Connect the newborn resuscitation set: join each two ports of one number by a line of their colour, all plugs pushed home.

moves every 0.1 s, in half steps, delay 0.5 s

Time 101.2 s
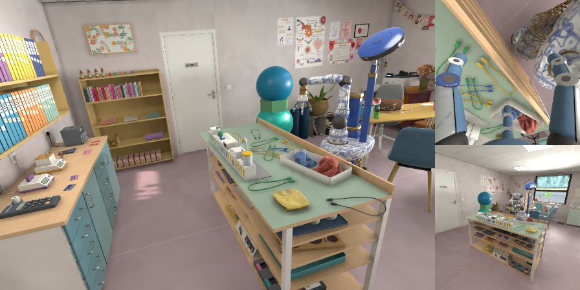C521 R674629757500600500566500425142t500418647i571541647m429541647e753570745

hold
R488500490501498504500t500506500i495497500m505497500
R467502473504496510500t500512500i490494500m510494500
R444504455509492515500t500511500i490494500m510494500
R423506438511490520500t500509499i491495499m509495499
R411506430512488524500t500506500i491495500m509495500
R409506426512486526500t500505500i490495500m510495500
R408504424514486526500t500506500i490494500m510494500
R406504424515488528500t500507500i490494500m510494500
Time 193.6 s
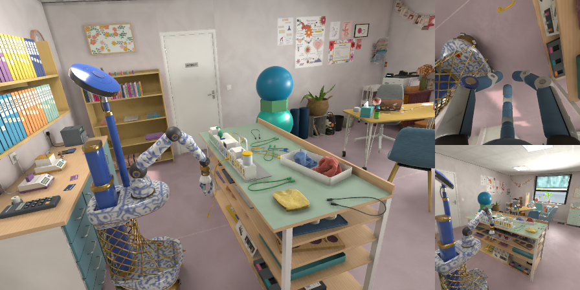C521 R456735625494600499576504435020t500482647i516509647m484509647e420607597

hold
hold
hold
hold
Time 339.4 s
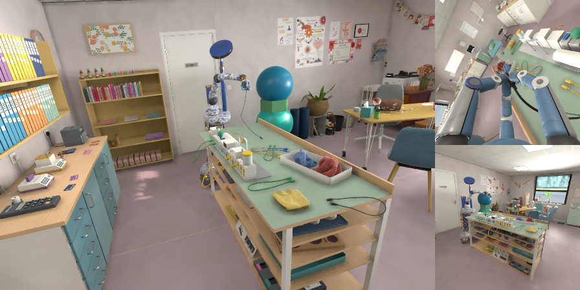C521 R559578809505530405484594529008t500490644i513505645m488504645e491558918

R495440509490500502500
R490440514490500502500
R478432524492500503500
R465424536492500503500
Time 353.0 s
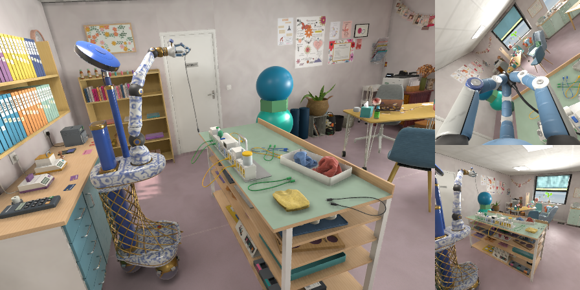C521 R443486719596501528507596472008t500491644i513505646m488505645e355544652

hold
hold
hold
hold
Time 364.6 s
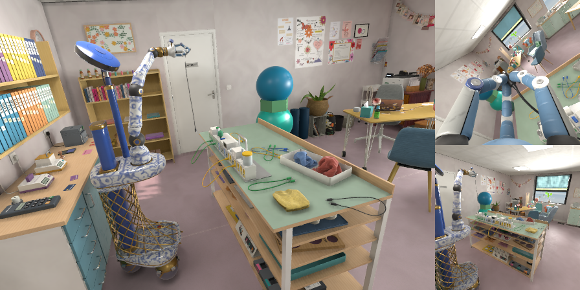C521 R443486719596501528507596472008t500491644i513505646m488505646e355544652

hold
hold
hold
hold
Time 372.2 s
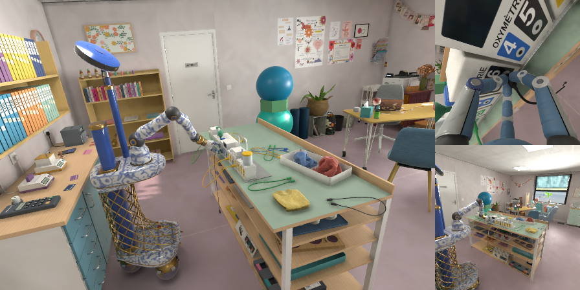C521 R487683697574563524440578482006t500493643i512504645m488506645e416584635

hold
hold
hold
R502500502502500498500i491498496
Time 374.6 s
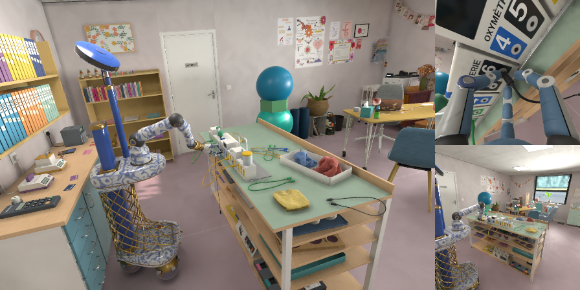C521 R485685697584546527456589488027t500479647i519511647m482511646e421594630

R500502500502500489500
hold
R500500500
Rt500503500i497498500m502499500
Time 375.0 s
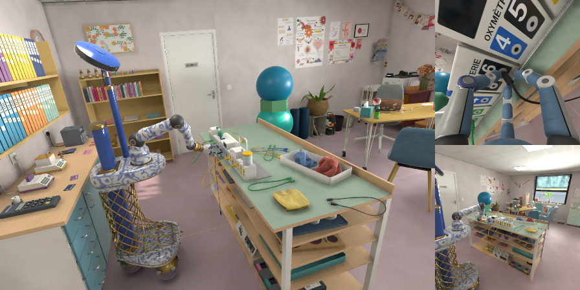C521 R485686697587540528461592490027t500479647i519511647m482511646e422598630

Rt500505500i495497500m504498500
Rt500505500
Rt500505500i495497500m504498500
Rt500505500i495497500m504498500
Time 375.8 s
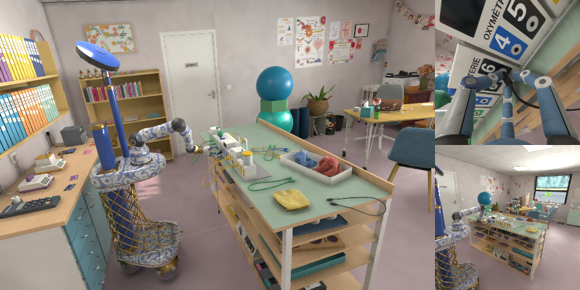C521 R486686697590533528468594492020t500482647i516509647m484509646e424602630

Rt500521489i476486484m521488485
Rm521488485
Rt500520488i475485481m524487482
Rt500522487i473484479m526486480
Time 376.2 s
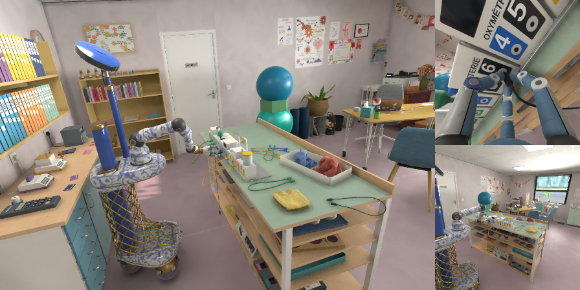C521 R486686697590533528468594492013t500485647i512507648m488507647e424602630

Rt500524485i471483477m528484478
R498500500501500504500
R498498500496500513500
R498496498493498521500
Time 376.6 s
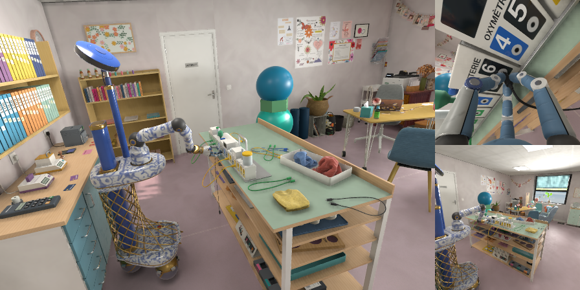C521 R486686697590533528468594492009t500487646i510506646m489506646e424602630

R500494500492498526500t500521488i474485480m525486481
R502492500492498526500t500522487i472484478m527485479
R504494501494500515500t500523485i471483476m528484477
hold
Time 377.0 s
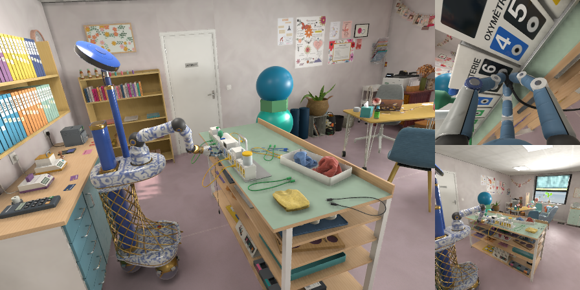C521 R486686697590533528468594492008t500488646i510506646m489506646e424602630

R502500502500500502500
Rt500523485i470482475m529484476
Rt500524485
Ri470481474m530483475
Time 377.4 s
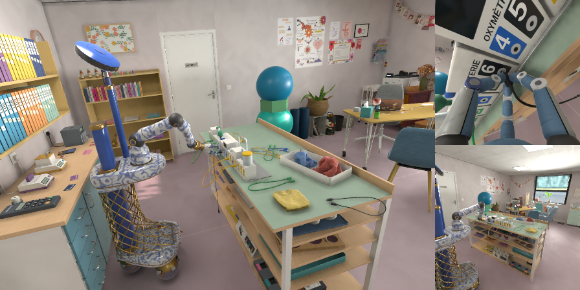C521 R485686697584547527454588487008t500488646i510506646m489506646e420593630

hold
hold
hold
hold
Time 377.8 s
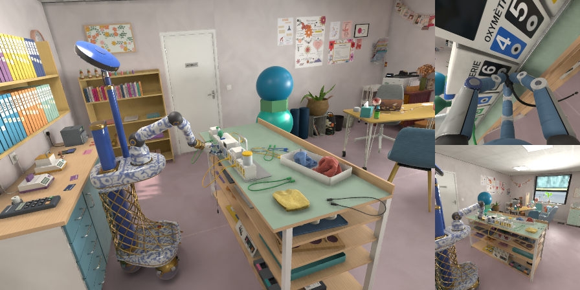C521 R485685697581551527450586486008t500489645i510506646m489506646e420591631

hold
hold
hold
R508500499524498510500
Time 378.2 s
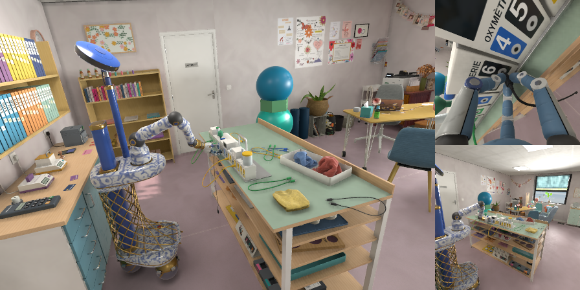C521 R485685697581552527450586486008t500489645i510506646m490506646e420591631

R512500498548496518500
R516500497550496518500
R516500501535498513500
R515502506491498497500
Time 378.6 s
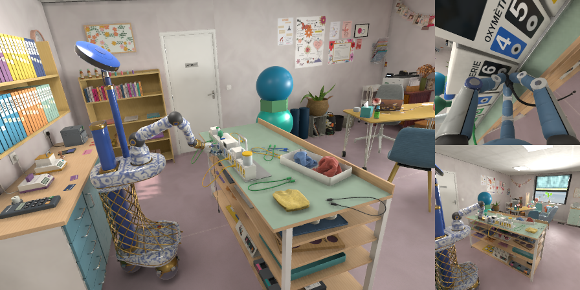C521 R485685697581552527450586486008t500489645i510506646m490506646e420591631

R514502510448496482500
R514502512429496477500t500524484i469481473
R516502512427498478500
R516502512436500480500
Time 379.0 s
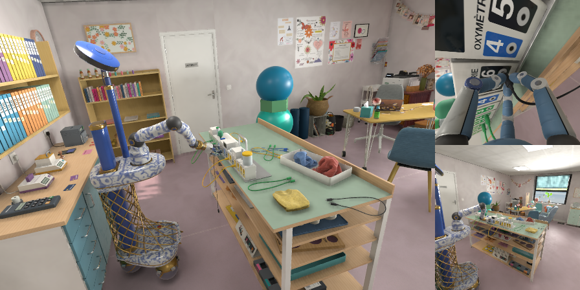C521 R486684697576551541442581507008t500489645i510506646m490507645e419597617

R518502509455500487500
R515504504502502500500
R516506499549502512500
R516508497572502517500
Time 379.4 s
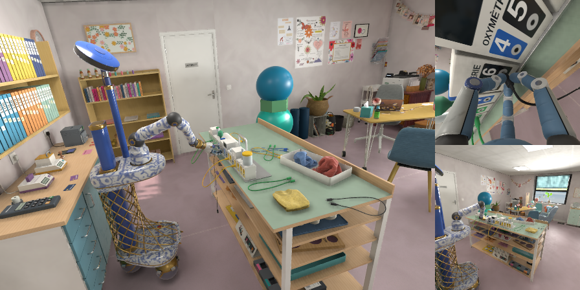C521 R486685697579554529449584483008t500490645i511507646m490508645e419590630

R513508496576500518500
R514506498561498516500
R514504500538498510500
R513504504496500499500
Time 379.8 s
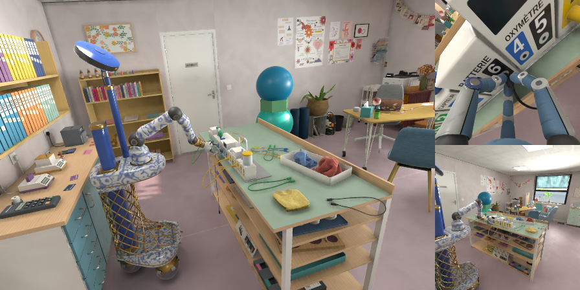C521 R487685698584553514456580458008t500490644i511507646m490508645e418587644

R511504508458500489500
R511502508455500487500e500448597
R513502506468500493500e497468569
R513502504
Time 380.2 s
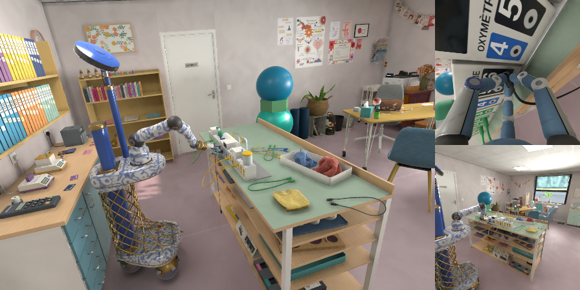C521 R488685697578548541445584505008t500490644i510507646m490508646e420598619

R513502504494502499500
hold
hold
hold
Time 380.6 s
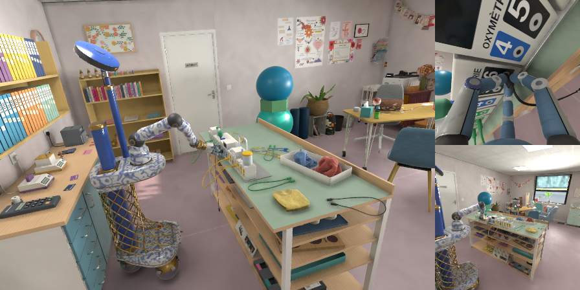C521 R488685698580551533449586490008t500490644i510508646m489508646e420592628

hold
hold
hold
hold
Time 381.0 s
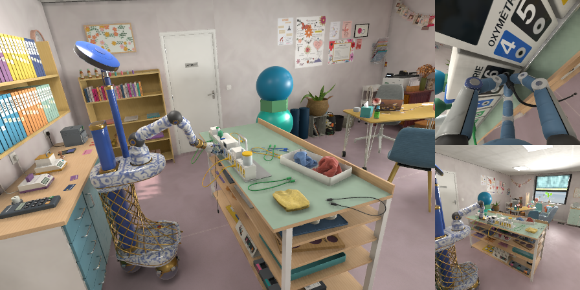C521 R488685698580552529450585484008t500491644i510508646m489508646e419590633

hold
hold
hold
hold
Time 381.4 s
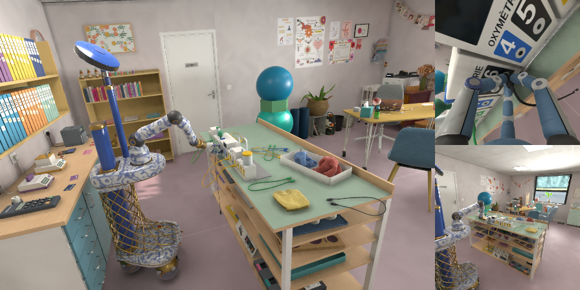C521 R488685698580552529450585484008t500491644i510508646m489508646e419590633

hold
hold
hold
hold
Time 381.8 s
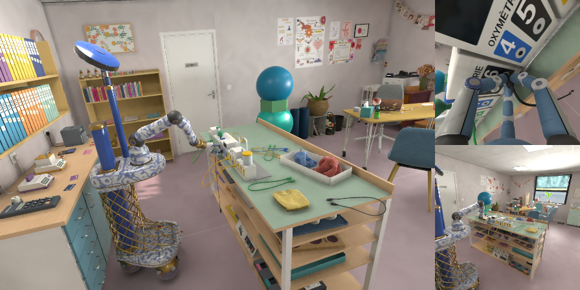C521 R488685698580552528450585484008t500491644i510508646m489508646e419590633

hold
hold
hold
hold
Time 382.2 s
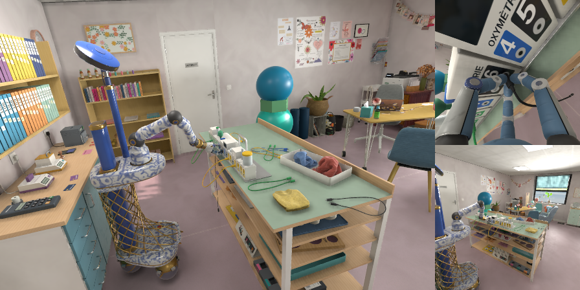C521 R488685698580552528450585484008t500491644i510508646m489508646e419590633

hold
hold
Rt500522486
hold
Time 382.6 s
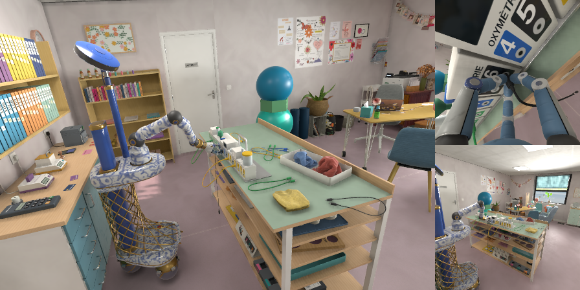C521 R488685698580552528450585484008t500491644i510508646m489508646e419590633

hold
hold
hold
R512502502t500521487i471480475m530482476
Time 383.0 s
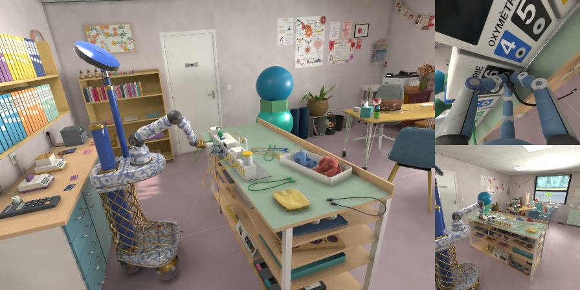C521 R488685698580552528450585484008t500491644i510508646m489508646e419590633

R506502501t500510495i484489491m516491491
R500502500t500499500i499500500m501500500
R500504498i500501500m499500500
R500502498t500499499i501501499m499501499
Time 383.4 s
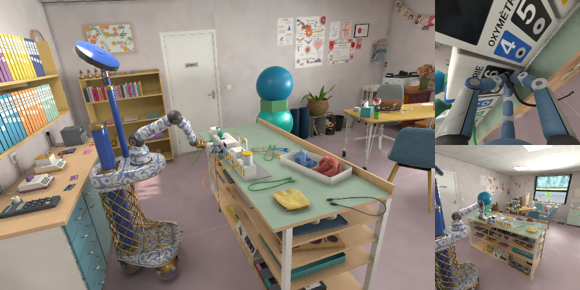C521 R488685698580552528450585484008t500491644i510508646m489508646e419590633

R498500498t500499499i501501499m499501499
R493498497t500498499i502502499m498502499
R483492495t500493501i506503500m495503500
R474484492i505501501m497501501
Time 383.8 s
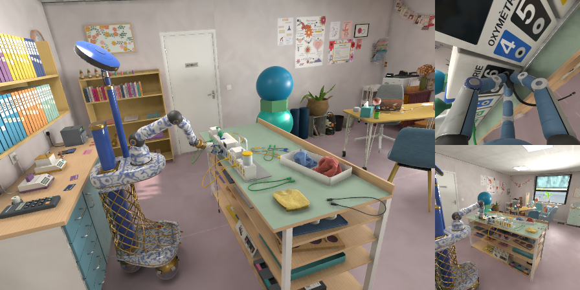C521 R488685698581552528450585484010t500489645i510508647m488508647e419590633

R463476486t500490502i509503501m493503501
R451470484500498502500t500489501i510504500m491504500
R426470492498496511500t500491501i508504500m492504500
R403474502497492519500
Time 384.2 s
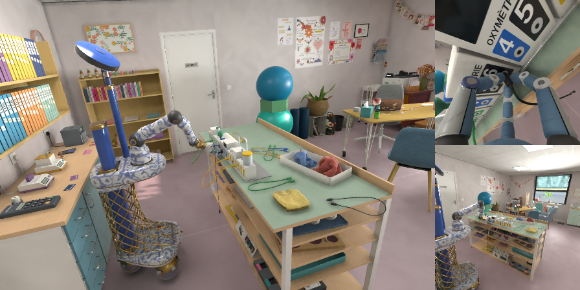C521 R487685697580552528450585484015t500486644i512509646m486509646e419589632

R390486510496490527500
R385500517497490533500
R392528520504496534500
R403560516513506530500
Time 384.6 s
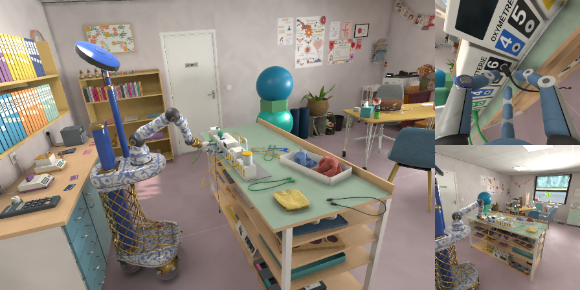C521 R479680695580552529450585484034t500475646i521513646m479513647e415583629

R432590507519512527500e559578486
R462610500520514525500
R483620497520516523500
R493622493518516521500
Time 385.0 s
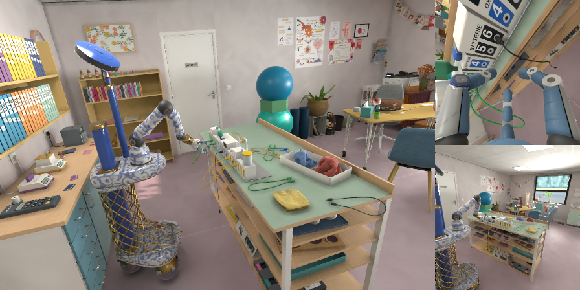C521 R455678696567567532437574478044t500470646i526515646m474515647e405570630

R500622490517518519500
R502624488517518519500e516654439
R508624485517518517500
R514620484517518515500e479648437
